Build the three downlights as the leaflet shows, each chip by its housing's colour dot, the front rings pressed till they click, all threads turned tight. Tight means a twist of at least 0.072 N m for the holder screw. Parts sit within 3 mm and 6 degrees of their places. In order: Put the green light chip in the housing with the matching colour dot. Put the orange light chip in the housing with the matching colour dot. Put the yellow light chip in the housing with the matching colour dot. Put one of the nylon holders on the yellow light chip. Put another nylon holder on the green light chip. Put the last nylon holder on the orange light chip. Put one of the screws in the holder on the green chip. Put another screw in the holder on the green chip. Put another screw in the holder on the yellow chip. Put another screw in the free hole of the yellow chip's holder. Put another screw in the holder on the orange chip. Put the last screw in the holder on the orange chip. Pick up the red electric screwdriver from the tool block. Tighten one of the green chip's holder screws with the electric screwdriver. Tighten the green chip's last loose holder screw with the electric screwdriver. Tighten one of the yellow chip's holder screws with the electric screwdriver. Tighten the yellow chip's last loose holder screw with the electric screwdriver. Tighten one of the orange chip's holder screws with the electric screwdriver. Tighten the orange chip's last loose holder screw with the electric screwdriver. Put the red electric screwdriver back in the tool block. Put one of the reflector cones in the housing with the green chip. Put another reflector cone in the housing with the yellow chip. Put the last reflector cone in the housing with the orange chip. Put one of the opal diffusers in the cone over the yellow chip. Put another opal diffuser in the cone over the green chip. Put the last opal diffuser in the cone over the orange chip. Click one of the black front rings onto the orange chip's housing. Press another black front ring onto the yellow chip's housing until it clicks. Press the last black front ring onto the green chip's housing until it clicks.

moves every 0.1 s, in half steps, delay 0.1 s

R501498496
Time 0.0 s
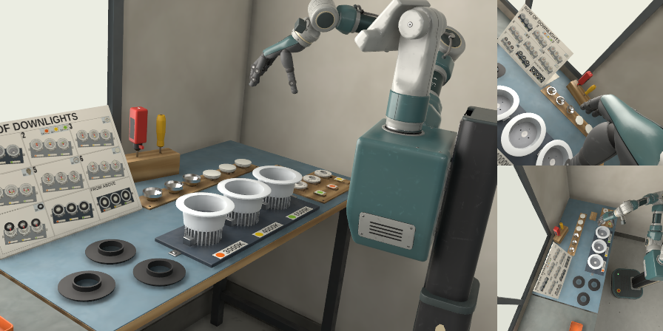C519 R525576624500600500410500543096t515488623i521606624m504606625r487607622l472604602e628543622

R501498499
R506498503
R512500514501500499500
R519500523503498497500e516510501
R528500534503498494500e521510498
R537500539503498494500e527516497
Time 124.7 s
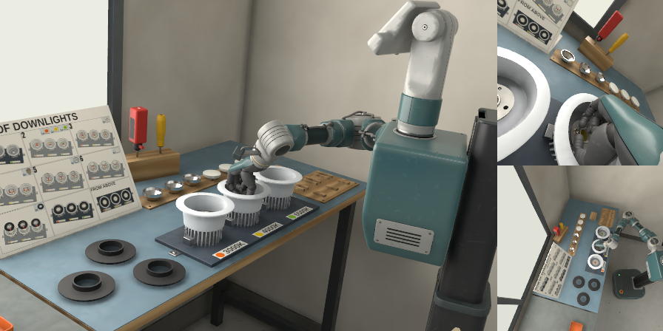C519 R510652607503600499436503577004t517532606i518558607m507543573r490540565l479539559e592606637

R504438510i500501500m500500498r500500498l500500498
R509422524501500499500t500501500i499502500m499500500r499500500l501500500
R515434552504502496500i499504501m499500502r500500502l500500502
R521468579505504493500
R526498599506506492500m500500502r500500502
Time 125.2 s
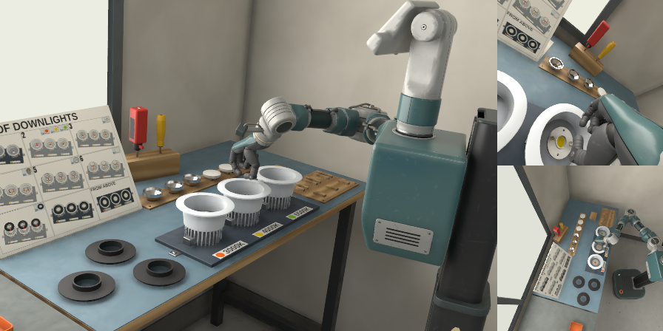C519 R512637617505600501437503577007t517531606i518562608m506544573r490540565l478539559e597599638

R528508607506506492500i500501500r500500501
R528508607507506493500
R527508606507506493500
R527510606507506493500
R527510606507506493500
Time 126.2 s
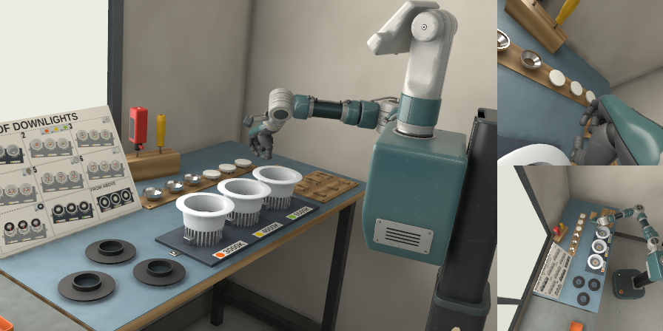C519 R525642670519598510445502583007t517531606i518563608m506543574r490540566l478539559e613594638

R527508606507506493500
R526512604507506493500
R526516604507506493500
R525534594507504493500
R520560577507504496500
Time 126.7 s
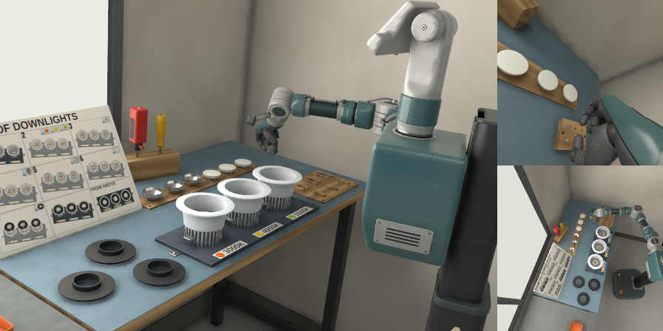C519 R532646697526596513450502586007t517531606i518563608m506543574r490540566l478539559e610595638

R514576550506502497500
R506574524
R503552506
R500526497
R502506496
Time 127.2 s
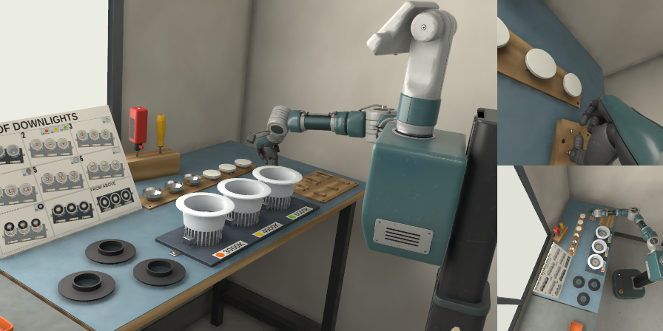C519 R534662707528595516451500587007t517531606i518563608m506543574r490540566l478539559e605600638

hold
hold
R497504497
R497510497
R497512497
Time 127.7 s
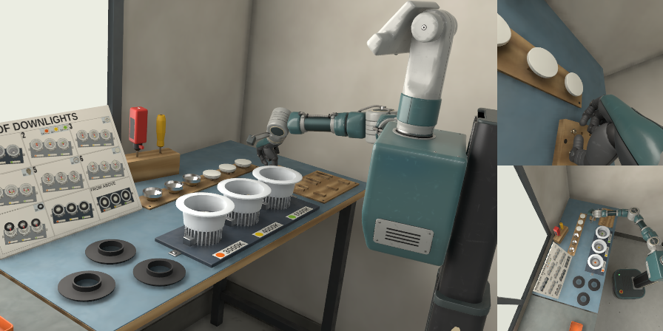C519 R534663707528595516451500587007t517531606i518563608m506543574r490540566l478539559e605601638

R501510499
hold
hold
hold
Rt500505500i500495500
hold
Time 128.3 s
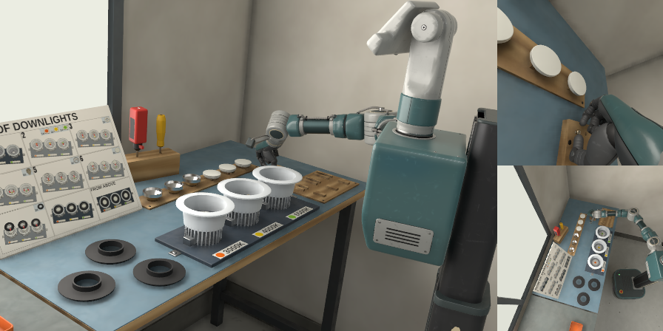C519 R534665707528595516451500587007t517531606i518563608m506543574r490540566l478539559e605601638

Ri500495500
Ri501495500
Ri501495500
Rt500501500i501495499
Rt500502500i500495499
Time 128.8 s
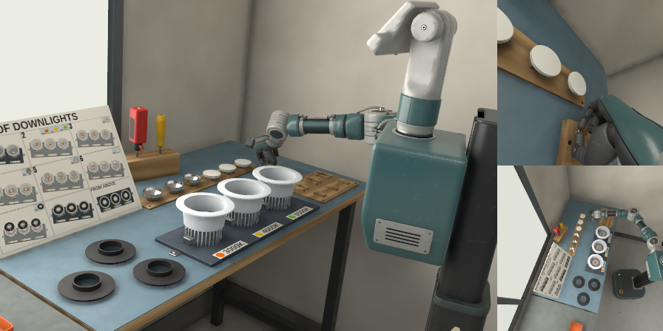C519 R534665707528595516451500587000t517536606i519555608m506543574r490540566l478539559e605601638

Rt501500499i500498499r500500499
Rm500500498r500500498l501500498
Rm500500497r500500497
Rt500503499i500498499r500500497l501500497
Rm500500497
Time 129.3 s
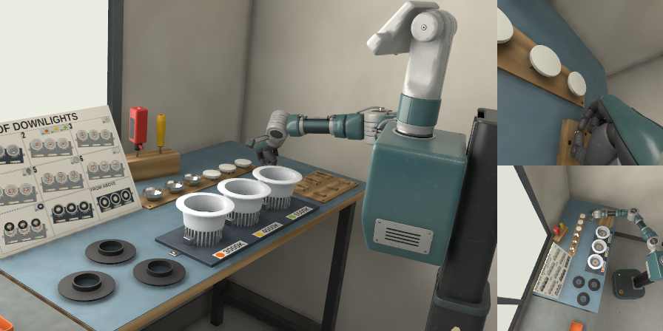C519 R534665707528595516451500587000t518535606i519554608m506543572r490540564l479539558e605601638

Rr500501498
R500496497t500502499
R500488497
R500476497
R502452496
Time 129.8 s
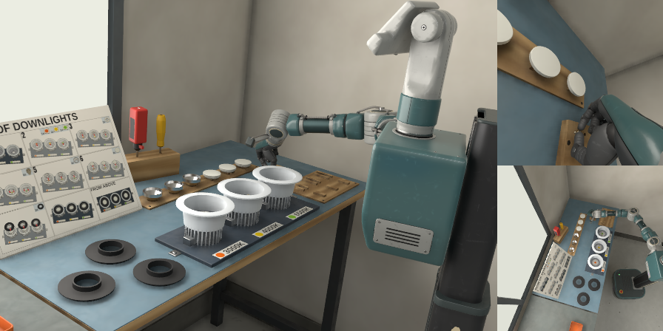C519 R534664707528595516451500587000t518535606i519554608m506543570r490541562l479539556e605601638

R500430494
R495410480500498500500
R488410457500496500500
R476434424500490500500
R467466400500486500500e514484501
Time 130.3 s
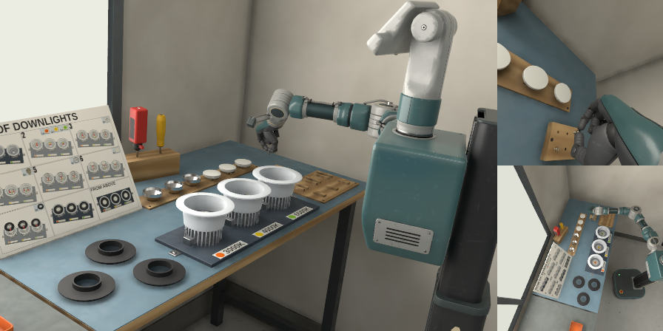C519 R532646702527595516449500586000t518535606i519554608m506543570r490541562l479539556e607597638

R462488385499484499500
R464490384499484499500
R464492384497484500500
R462490385499484501500
R462490385499486501500
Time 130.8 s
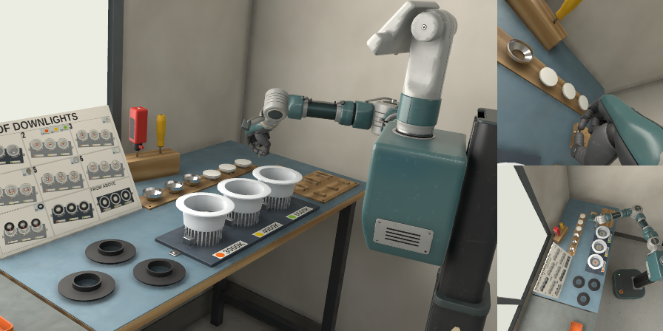C519 R522642674525595520437500578000t518535606i519554608m506543569r490541562l479539556e610595638

R464490384499486501500
R464492384497484500500
R462492385499484499500
R462490385499484499500e452508501
R462490385499484501500
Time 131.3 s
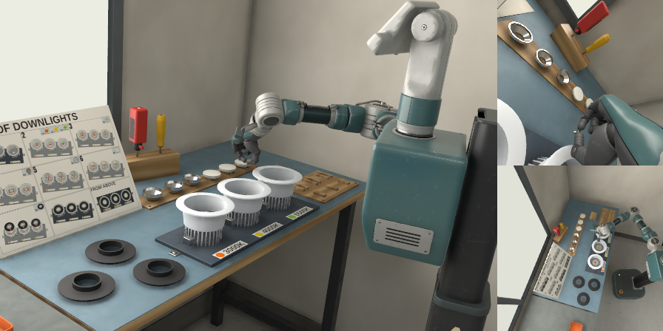C519 R513640646522595523428500569000t518535606i519554608m506543569r490541562l479539556e602598639

R462490385499484501500
R464490384499484501500
R462490385500484500500
R463490387500484500500e419508483
R463492387499484499500
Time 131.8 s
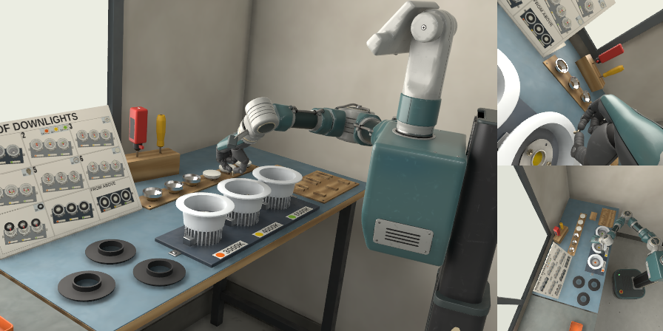C519 R503638618518595525419500558000t518535606i519554608m506543569r490541562l479539556e586601637

R463490387497484500500
R465492385499486501500
R465496388499486501500
R470518405500488500500
R477540428500490500500
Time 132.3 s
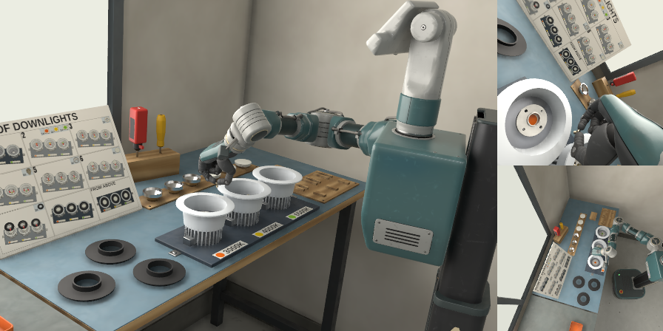C519 R493636590514596526412500547000t518535606i519554608m506543569r490541562l479539556e563604629

R488556457499494501500e481524482
R497556479499496501500
R502536493
R502516496
hold
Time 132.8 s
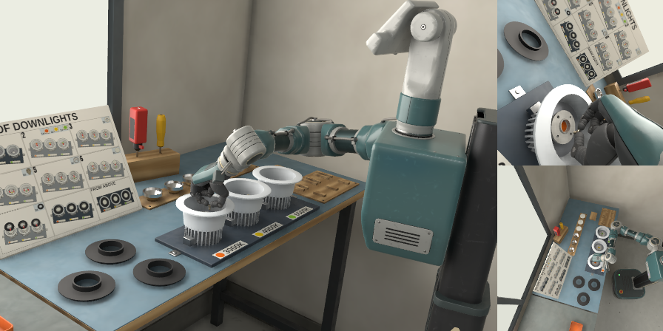C519 R491648582513596526410500543000t518535606i519554608m506543569r490541562l479539556e557610625

hold
R501498499
hold
hold
R500498500
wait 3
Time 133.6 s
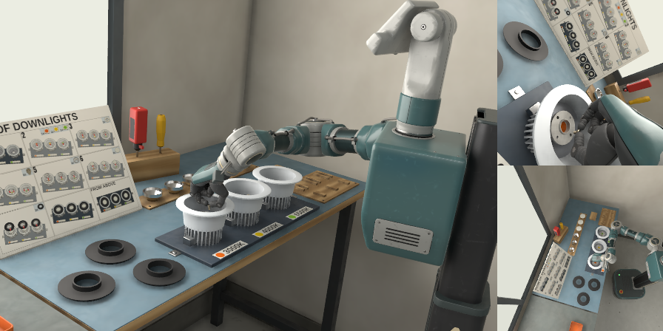C519 R490648582513596526410500543000t518535606i519554608m506543569r490541562l479539556e558610625

R506508500
R508514503
R507514505
R503508500
R500506497
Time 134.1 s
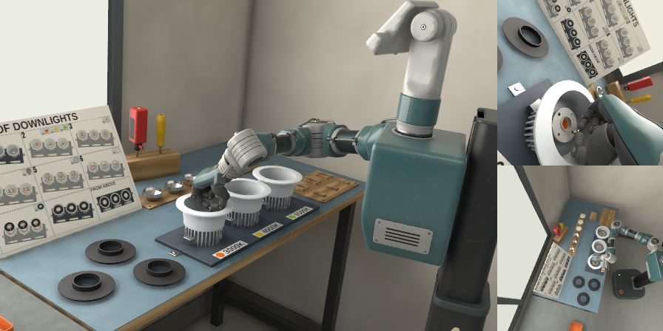C519 R491650583513596526410500543000t518535606i519554608m506543569r490541562l479539556e559611625

R502504496
hold
hold
hold
R500502497
hold
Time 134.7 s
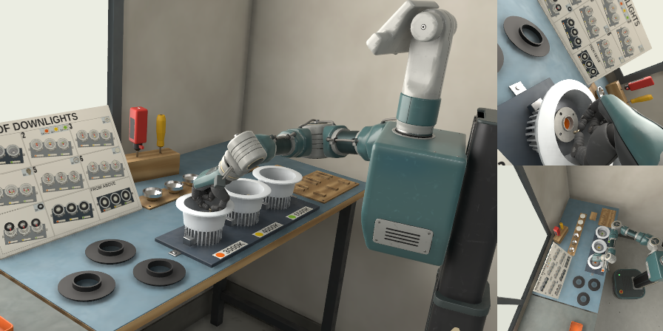C519 R491651583513596526410500543000t518535606i519554608m506543569r490541562l479539556e559611625

R500502497
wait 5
R502500496
hold
hold
hold
R501502499
hold
R500502497t500501500i500499500
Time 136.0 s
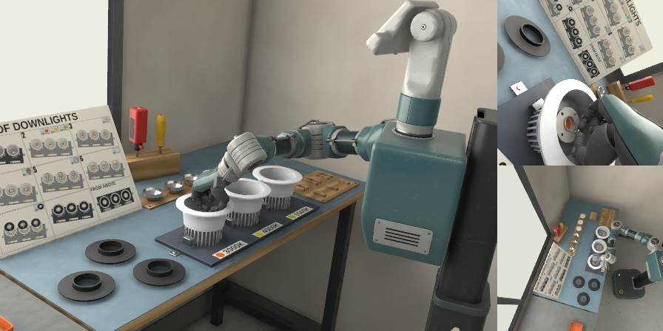C519 R491652583513596526410500543000t518535606i519554608m506543569r490541562l479539556e559612625

Rt500499500i500501500
R497498494t500498500i500502500
R497496494t500497500i500503500
Rt500496500i499506500m500500501r500500501l500500501
Rt500498500i499506500m500500502r500500502l500500502
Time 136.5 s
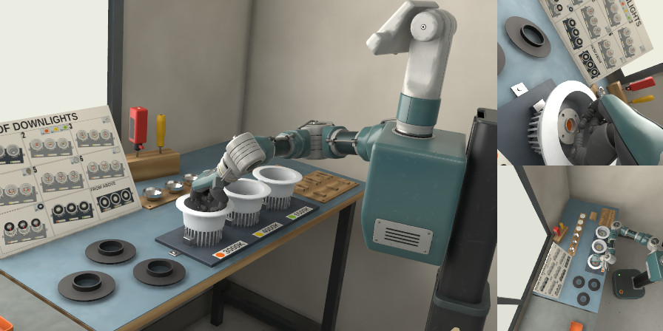C519 R491652582513596526410500543003t517532606i519557608m506543570r490541562l479539556e558612625

Rt500501500
Rm500500502r500500502l500500502
Rt500501500m500500502r500500502
R502486496i500500499m500500502
R500464494r500499501l500500501
R505444509500502500500t500498500i500502499m500500501
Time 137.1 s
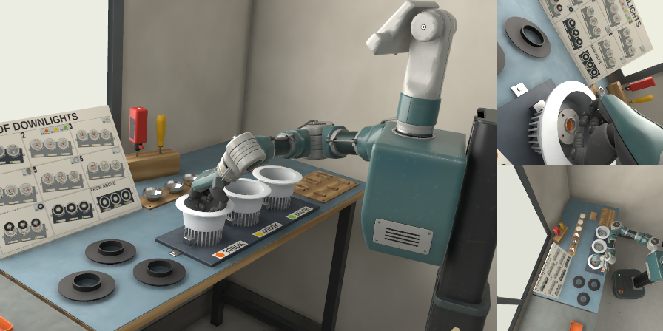C519 R491650582513596526410500543004t517533606i518562608m506543573r490541565l479539559e558611625

R516440537500504500500i500502500
R528454569499508501500r500500501e559466541
R540478591497508503500
R545494602497510503500
R547500607499510501500
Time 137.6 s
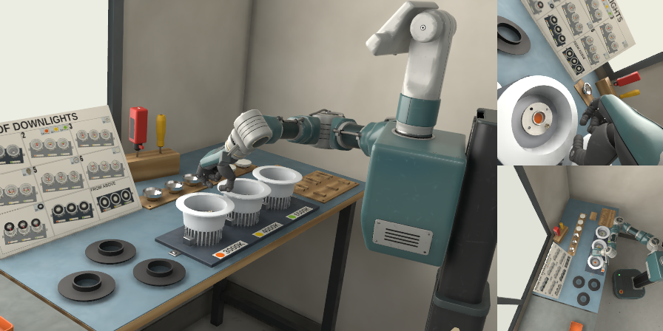C519 R497640597513596524412500548007t517531606i518563608m506543574r490540566l478539559e573604633

R545502605499510501500
R545502605497510503500
R545500605497510503500
R545500605499512501500
R545502605499512501500
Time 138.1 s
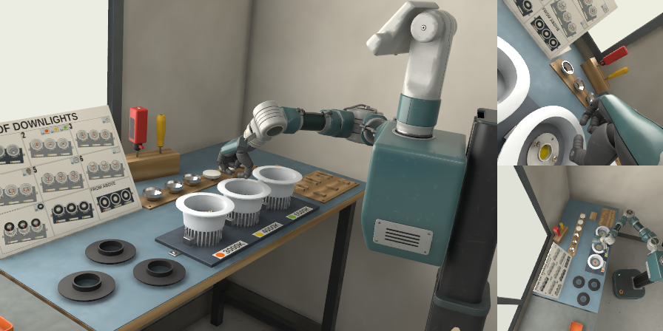C519 R507640622513597521416500555007t517531606i518563608m506543574r490540566l478539559e595601638

R545502605497510503500
R545500605497510503500
R545500605497510503500
R545502605497510503500
R545502605498510504500
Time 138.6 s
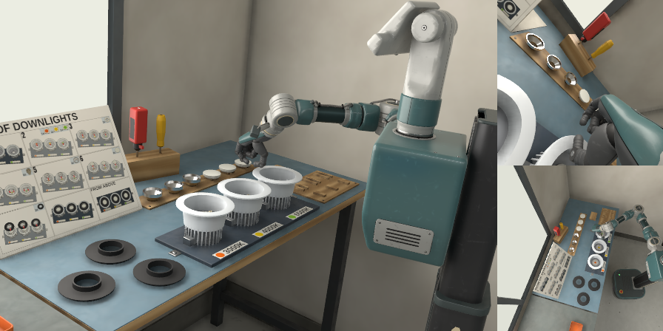C519 R518641649514598517422500562007t517531606i518563608m506543574r490540566l478539559e614595638

R545500605500510503500
R545500605500510503500
R545500605497512503500
R547500607497512503500
R545506605499510501500
